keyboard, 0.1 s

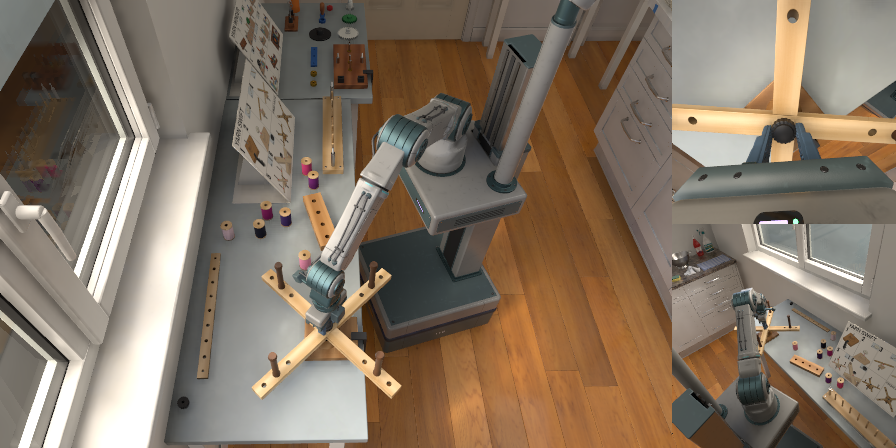R -18 1208 599, 0 100 -1, 58 0 82, 33. Base. Camera 2065, 0 79 61, 100 0 0

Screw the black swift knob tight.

> w1 e11 x33
